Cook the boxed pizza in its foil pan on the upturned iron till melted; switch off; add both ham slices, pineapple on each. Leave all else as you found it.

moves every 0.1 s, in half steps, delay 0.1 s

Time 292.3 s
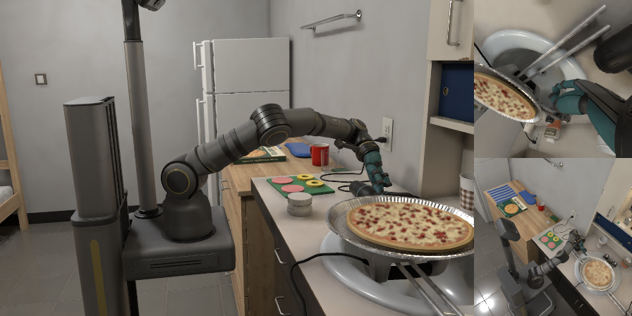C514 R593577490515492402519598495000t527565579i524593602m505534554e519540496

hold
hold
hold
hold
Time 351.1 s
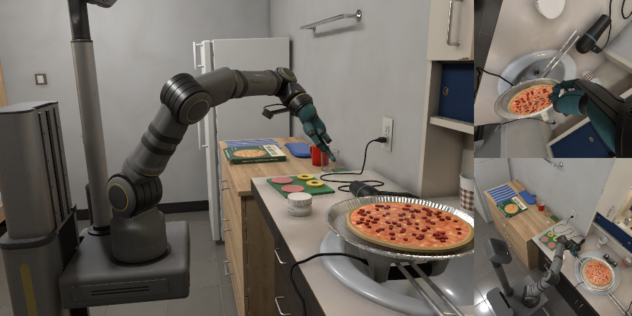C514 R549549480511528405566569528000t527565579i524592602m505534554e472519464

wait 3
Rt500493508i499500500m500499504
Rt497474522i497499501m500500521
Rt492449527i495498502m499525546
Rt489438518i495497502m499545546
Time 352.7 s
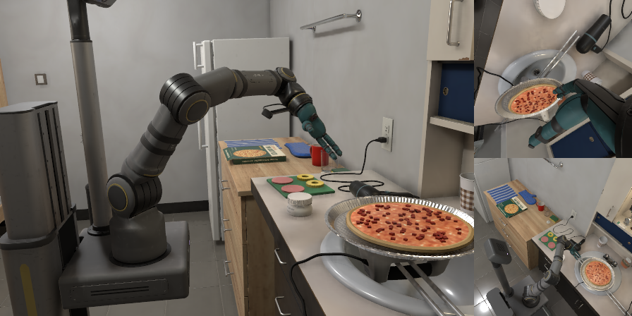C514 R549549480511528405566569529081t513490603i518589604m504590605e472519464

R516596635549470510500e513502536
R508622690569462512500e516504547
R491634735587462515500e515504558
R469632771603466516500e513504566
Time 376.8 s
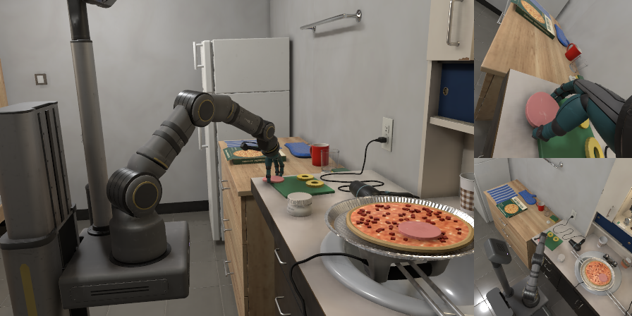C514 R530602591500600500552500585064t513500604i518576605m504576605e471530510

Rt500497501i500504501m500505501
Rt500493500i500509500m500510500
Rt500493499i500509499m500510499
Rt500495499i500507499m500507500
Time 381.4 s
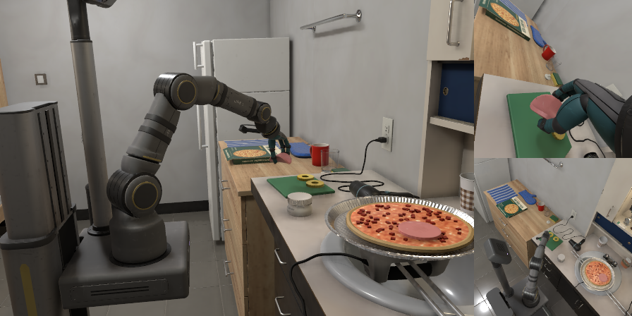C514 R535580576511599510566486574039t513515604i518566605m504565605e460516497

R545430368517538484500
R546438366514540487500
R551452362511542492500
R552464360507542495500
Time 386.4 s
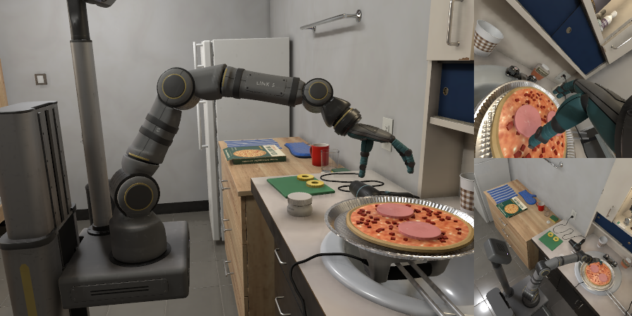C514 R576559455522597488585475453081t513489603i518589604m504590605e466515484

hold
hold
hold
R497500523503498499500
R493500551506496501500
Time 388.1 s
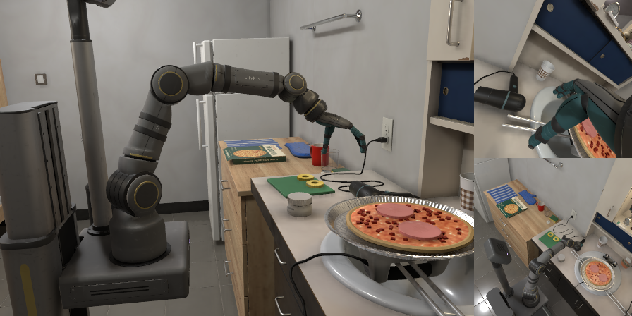C514 R568561512518597513593488464081t513489603i518589604m504590605e459514493

R480546648519486503500
R481554646519486503500
R480558644517486502500
R480562644517486502500
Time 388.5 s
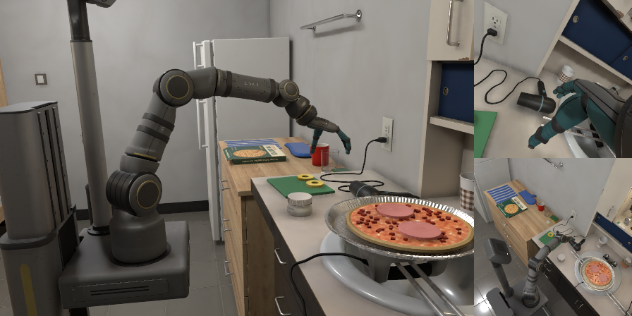C514 R565567535515596523595492470081t513489603i518589604m504590605e461517499

R481562642517486502500
R481564642516486504500
R481564642518486505500
R481564637516486504500
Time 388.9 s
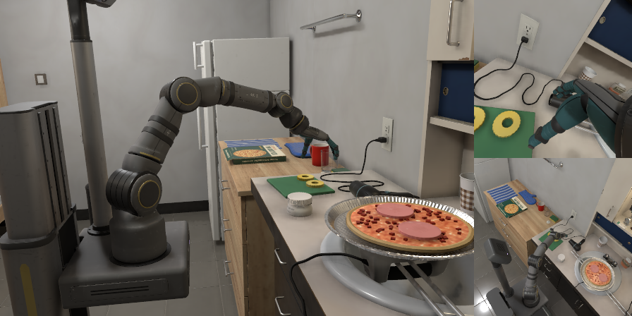C514 R562576558512594532597496476081t513489603i518589604m504590605e464522507

R483556622516488504500
R485546601512490502500
R489530567
hold
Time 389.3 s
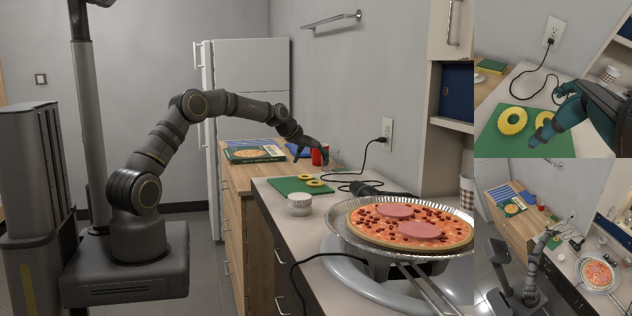C514 R559585578507591540598500483081t513489603i518589604m504590605e468530514

hold
R501500503503500499500
R501498498
hold
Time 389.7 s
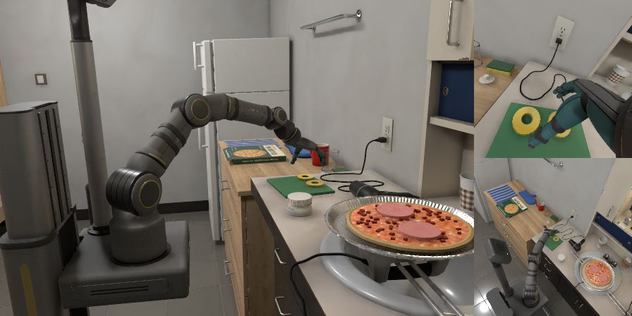C514 R558587583507591542599500484081t513489603i518589604m504590605e468533516

hold
hold
Ri499500500m500494500
Ri498500500m500475496
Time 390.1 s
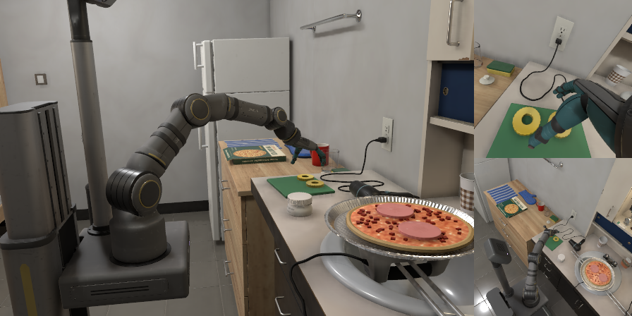C514 R558587583507590542599500484081t513489603i518589604m504590605e468533516

Ri496500500m500454479
Ri496500500m501455465
Rm503472463
hold
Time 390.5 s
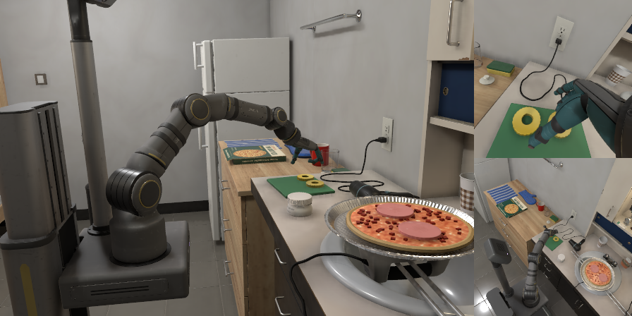C514 R558587582507590542599500484063t513489603i514589604m504541580e468533516

hold
Rm500500496
R500502500t500503501i500494502m500500498
R500516513t500505501
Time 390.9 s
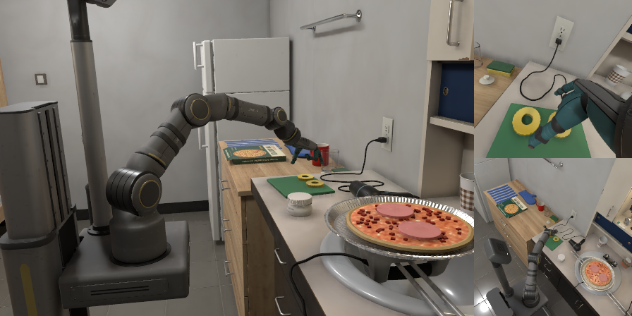C514 R558587582507590542599500484061t513489603i513589604m505537563e468533516

R499532531t500504501
R499550545t500504500
R498562551t500505501i500497501m500500499
R497566539t500501500i500500499m500500499
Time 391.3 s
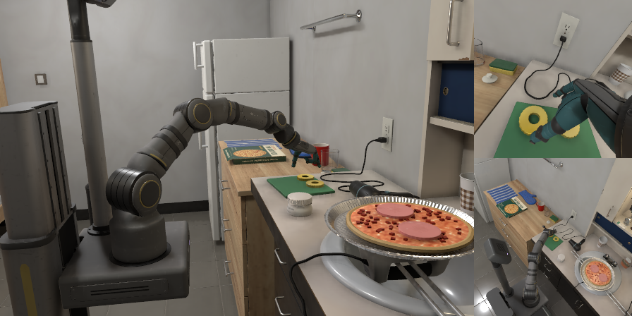C514 R558592587507590542599500484052t513495604i513583606m505537563e469536519

R497562523t500505501i500497501
R500544509t500499500i500502499m500500501
Rt500503501i500501500m500500501
Rt500508501i500495501m500500498
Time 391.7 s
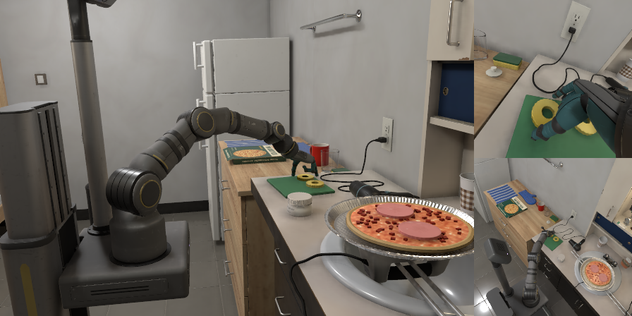C514 R558601591507590542599500484049t513497605i513581606m505537562e470543523

Rt500498499i500501499m500499500
Rt500496499m500500501
Rm500500501
Rt500501499i500500499
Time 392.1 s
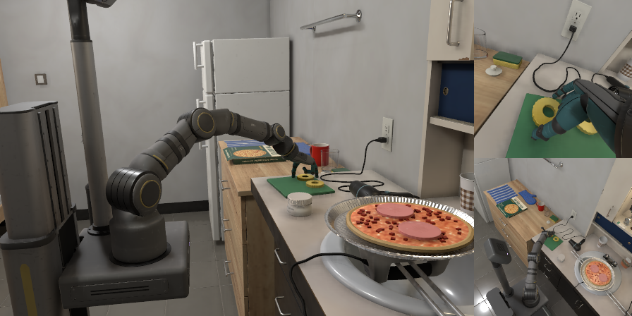C514 R558602591507590542599500484049t513497605i513581606m505536562e471543523

Rt500508500i500493500
Rt500512500i500488500
Rt500503500i500496500
Rt500503500i500496500m500500498
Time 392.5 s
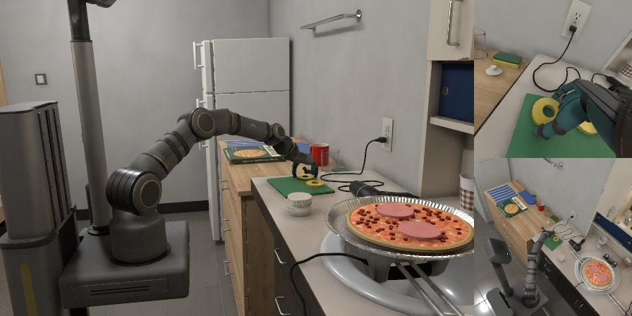C514 R558602591507590542599500484038t513505605i513574605m505537562e471543523

Rt500503500i500496500m500500497
hold
Rm500500498
Rt500504500i500496500
Rm500500499
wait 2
R499474497
R500448491
R505426464500504500500
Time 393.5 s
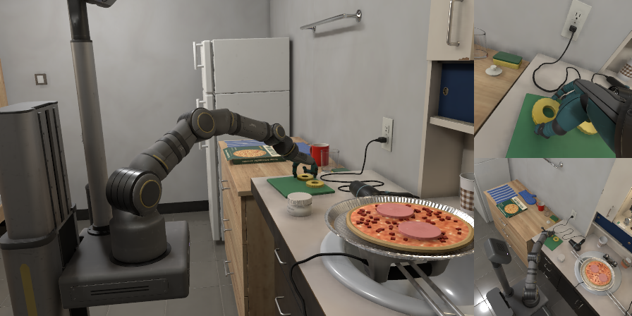C514 R558602591507590542599500484036t513506605i513573605m505537559e470543523

R509418432500508500500
R513420398500512500500
R516424377500516500500
R518430364499518502500
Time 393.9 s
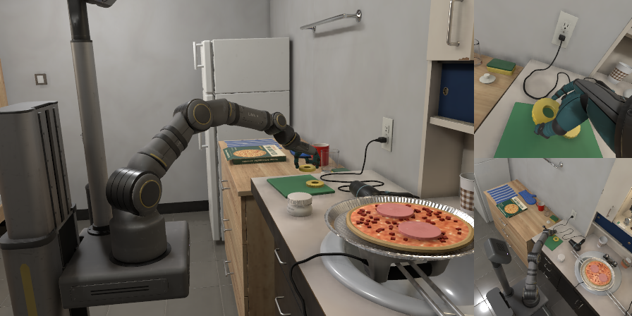C514 R559590584508590542598500481036t513506605i513572605m505537559e468535518

R519432361499518502500
R519434358499518502500
R520434356500518500500
R520438356500518500500
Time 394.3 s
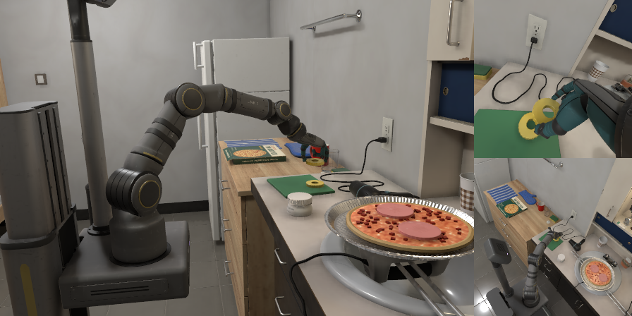C514 R562580564512590541596500472036t513506605i513572605m505537559e465524509

R520442356500518500500
R521448355499518502500
R521456350499520502500
R522466348500520500500
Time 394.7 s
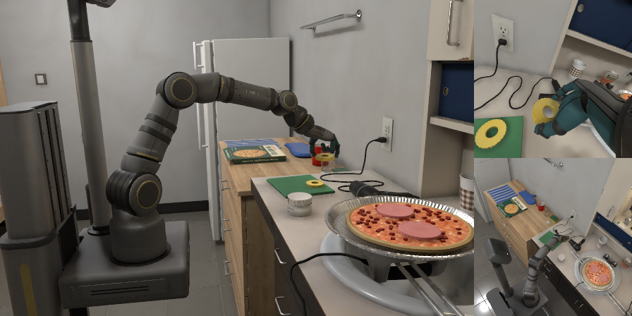C514 R565571542516590540593500463036t513506605i513572605m505537559e462517499

R523476347500520500500
R523486347500518500500
R523494347500518500500
R521498346500518500500
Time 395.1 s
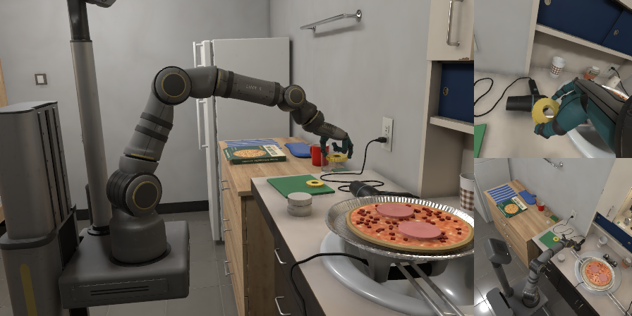C514 R569567519520590538589500454036t513506605i513572605m505537559e460514492

R522500344500520500500
R522502344497520501500
R522502344497520501500
R523504347500518500500
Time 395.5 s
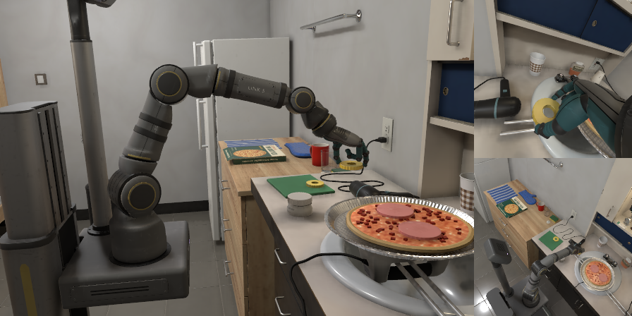C514 R572566496523590536584500445036t513506605i513572605m505537559e460513486

R523502347500518500500
R523502347500518500500
R522502344500520500500
R522504344500520500500
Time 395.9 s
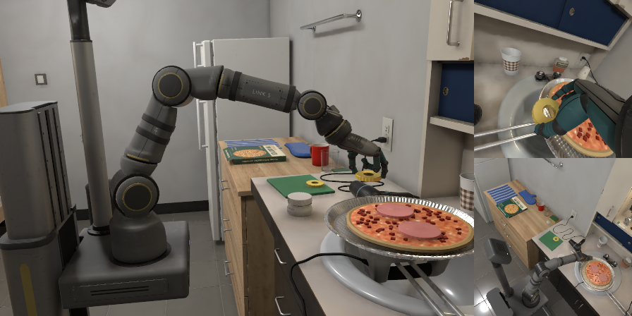C514 R576567473526590534578500438036t513506605i513572605m505537559e464514481

R521502346500520500500e545526467
R523502347498518499500e548530464
R521502350498518499500
R519502363498516499500
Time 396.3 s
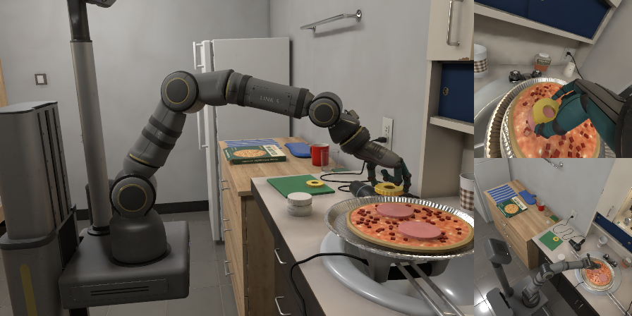C514 R579567450529591531571501430036t513506605i513572605m505537559e471517476

R515502386500514500500
R512502422
hold
R502500483
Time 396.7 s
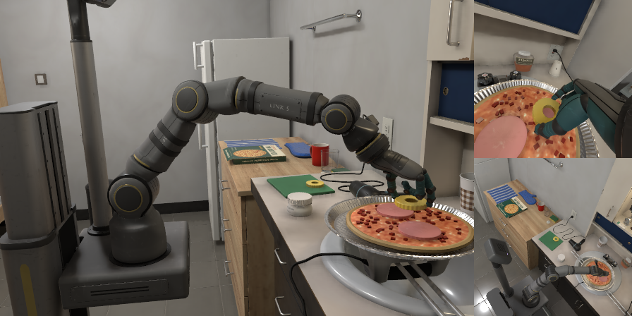C514 R582568431531591528566501425036t513506605i513572605m505537559e477522470

hold
hold
hold
R502518488
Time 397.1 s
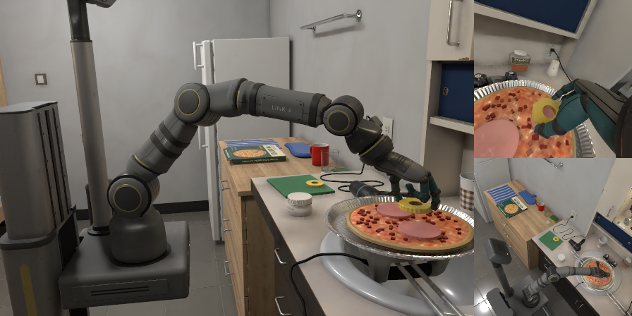C514 R582568429532591528565500424036t513506605i513572605m505537559e478523469

R503536477
R502550474
R502552479
R501540489
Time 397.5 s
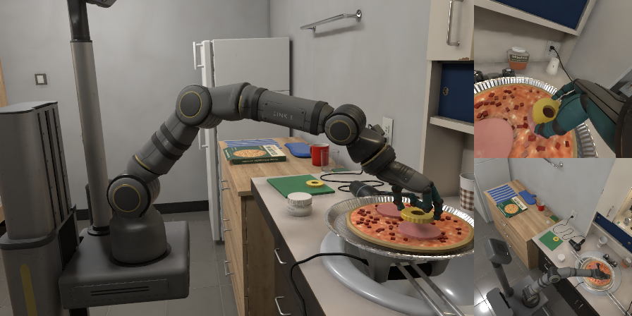C514 R582573426532591528565500424036t513506605i513572605m505537559e479524468

hold
hold
hold
hold
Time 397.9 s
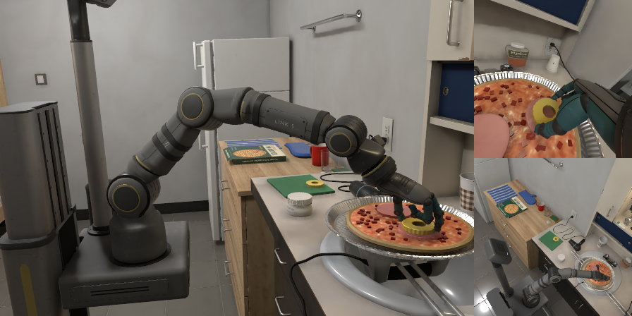C514 R582577425532591528565500424036t513506605i513572605m505537559e480525467

hold
Rt500501500i500498500
Rt499500500i500499500
Rt500499500i500501500
Rt500498500i500502500
Rt500498500i500503500
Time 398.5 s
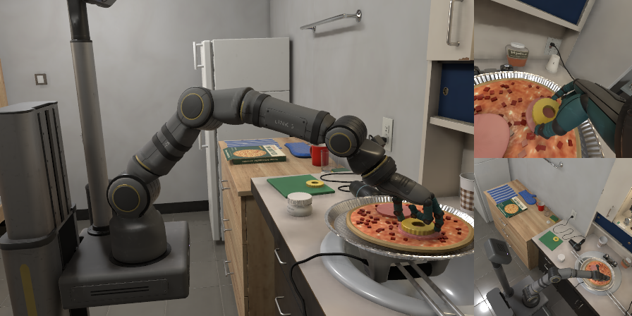C514 R582577425532591528565500424037t512505604i513573605m505537559e480525467

Rt500497500i500503500
Rt500493500i500508500m500500501
Rm500500503
hold
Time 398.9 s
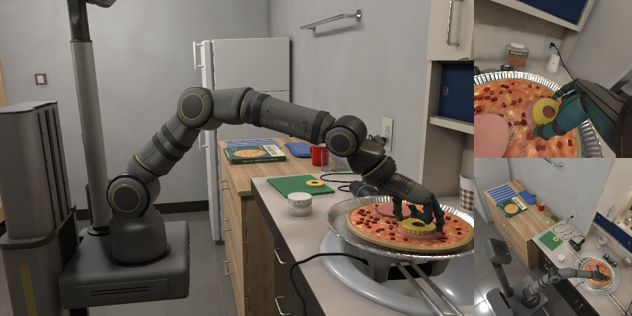C514 R582577425532591528565500424043t512501605i513577605m505537559e480525467

Ri500501500
R500488500t501498500i500501500m500500501
R498466499t500499500m500500501
R494442506501492498500
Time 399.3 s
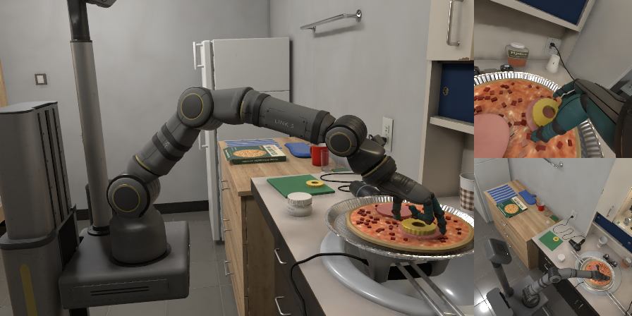C514 R582576425532591528565500424051t513496604i513583605m505537562e480525467

R490422515501482498500
R485420524500474500500
R484430526500472500500
R487450520500476500500
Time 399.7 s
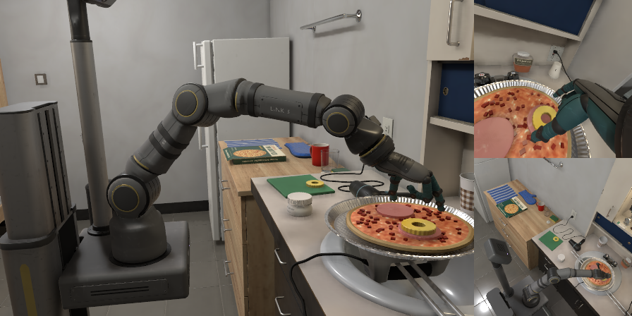C514 R581566427530590531571500430052t513496604i513583605m505537562e478523466

R492470514500484500500
hold
hold
hold
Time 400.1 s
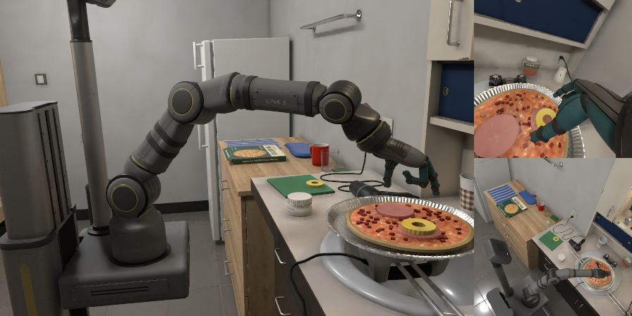C514 R580561430527590533577500437052t513496604i513583605m505537562e476522465

hold
R498500521500498500500
R494500546500494500500
R490500583500490500500
R487498613500488500500
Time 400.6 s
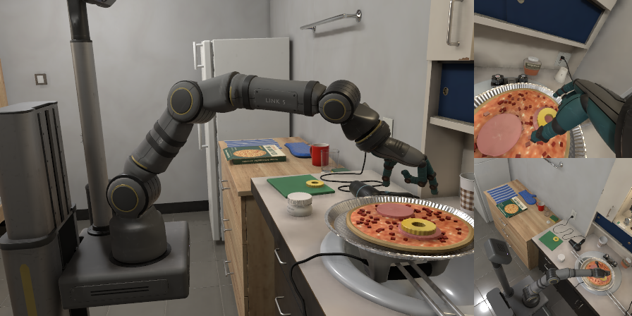C514 R579561432527590533578500437052t513496604i513583605m505537562e475521466

R485500635500484500500
R483500647500484500500
R481500651500482500500
R482498653500482500500
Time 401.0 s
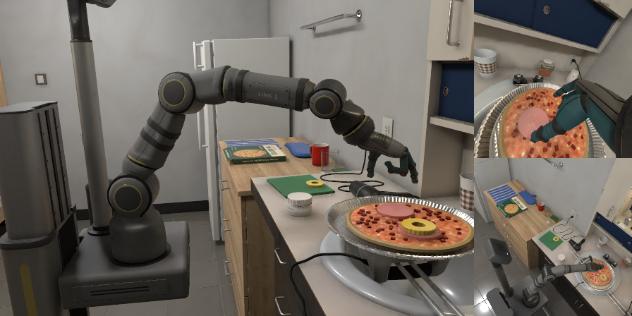C514 R577561450524590535582500443052t513496604i513583605m505537562e469516472

R483498652502482501500
R482500653502482501500
R483506652502484501500
R483512652500484500500
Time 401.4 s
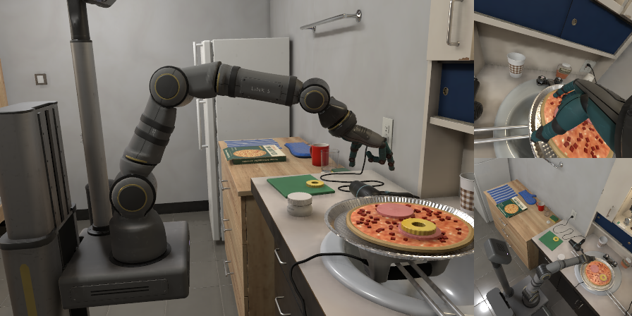C514 R574561473521590537587500451052t513496604i513583605m505537562e463513478

R481518651500484500500
R482524649500482500500
R482532649500482500500
R483538647500482500500
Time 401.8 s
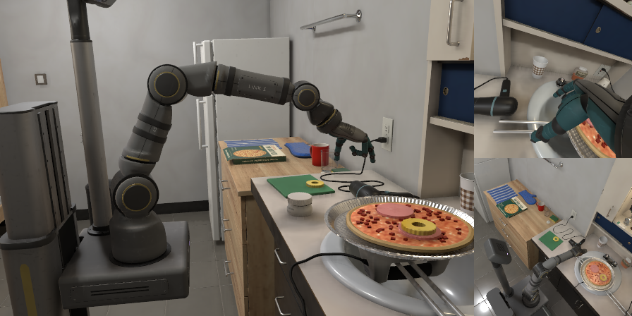C514 R571563496518590539591500458052t513496604i513583605m505537562e460512482

R484546645500484500500
R484550645500484500500
R483554643502484501500
R483554643502484501500
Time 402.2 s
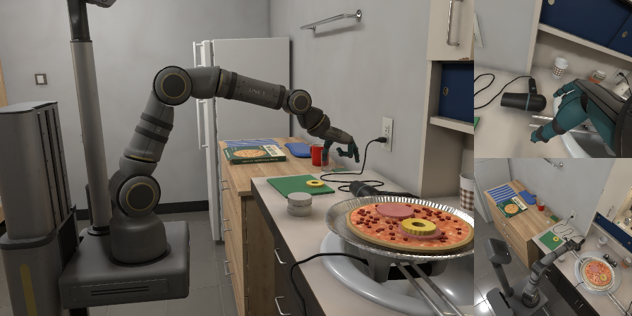C514 R569569519514591540594500466052t513496604i513583605m505537562e462514488

R484554641502484501500
R484556641500484500500
R484554641500484500500
R484554637500484500500
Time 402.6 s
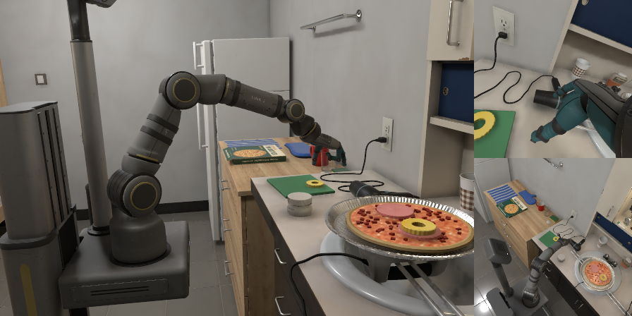C514 R566578540511590541597500474052t513496604i513583605m505537562e465518496

R485548621500486500500
R488540600500488500500
R490526565
R495514536
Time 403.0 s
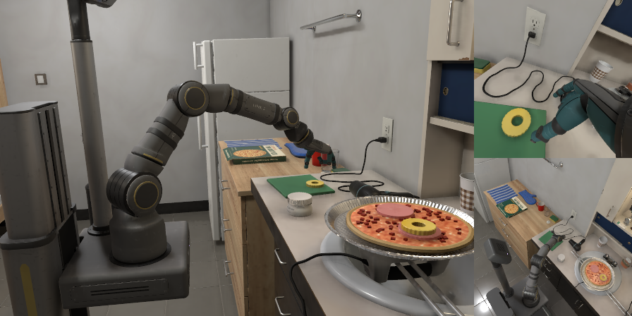C514 R564585560507591541598500482052t513496604i513583605m505537562e468524505

hold
hold
hold
hold
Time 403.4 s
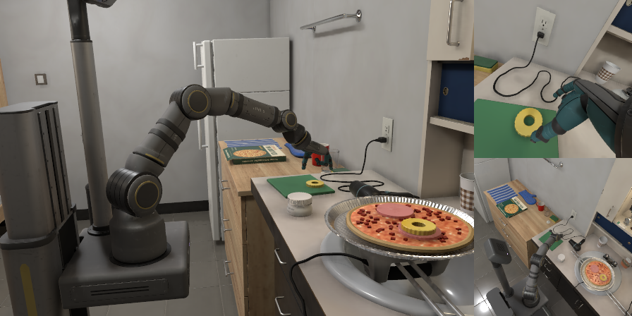C514 R563587565507591542599500484052t513496604i513583605m505537562e469526507

hold
R499516511
R498532526
R495554538
R496562541
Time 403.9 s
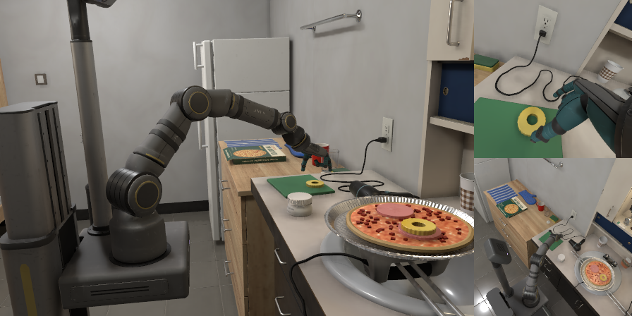C514 R563590567506591542599501484052t513496604i513583605m505537562e469527508

R497566530
R499560520
R501544507
hold
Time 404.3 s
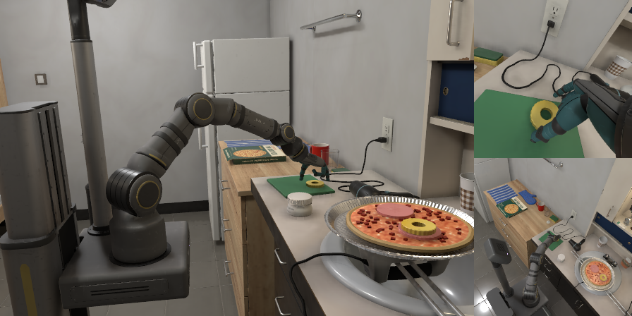C514 R563600572506591542599501484052t513496604i513583605m505537562e471532513

hold
hold
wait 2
Rt500506500i500493500
Rt500511500i500488500
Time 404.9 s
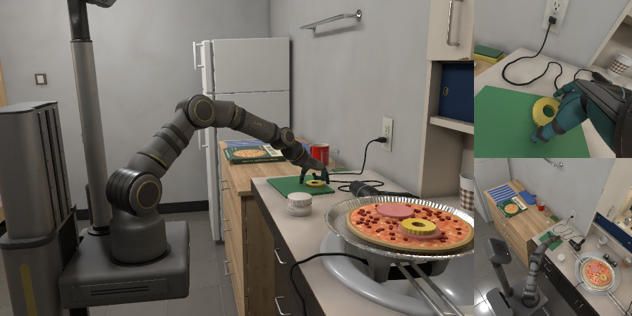C514 R563602572507591542599500484052t513496604i513583605m505537562e471533514

Rt500512500i500488500
Rt500502500i500497500
Rt500502500i500498500m500500498
Rt500503500i500496500
Rm500500497
hold
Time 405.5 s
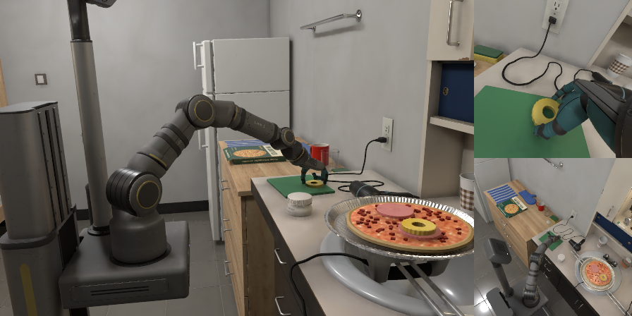C514 R563602572507591542599500484037t512505605i513573605m505537560e471533514

Rt500504500m500500498
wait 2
R499472497
R500446491
R505418464501504498500
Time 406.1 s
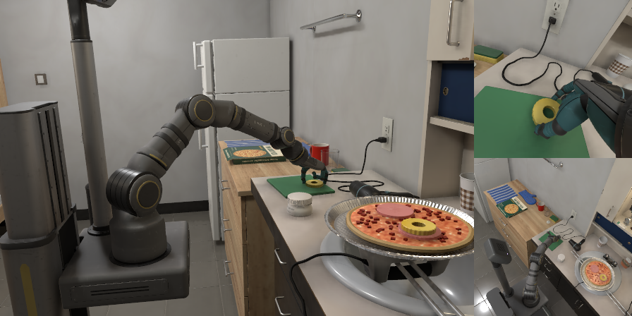C514 R563601572507591542599500484037t512505605i513573605m505537558e471533514

R509408432500510500500
R514406401500518500500
R516408380500522500500
R519412370500524500500
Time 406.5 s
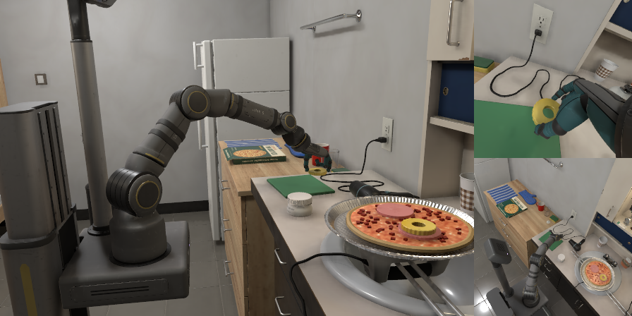C514 R564587562509591541598500478037t512505605i513573605m505537558e469527509

R519414365500524500500
R519420361500524500500
R519428358500524500500
R520440352500524500500
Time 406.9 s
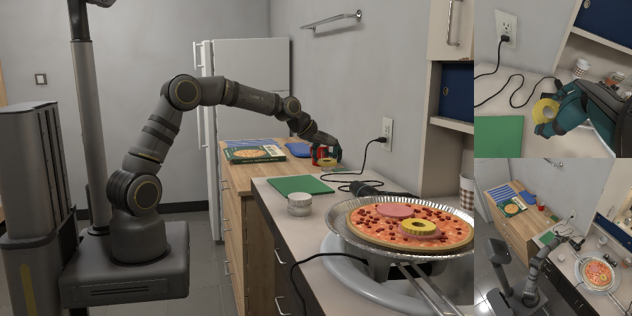C514 R567574542515590540594500466037t512505605i513573605m505537558e464519500

R522452348500526500500
R523466345499526502500
R523478342499526502500
R523490342500526500500
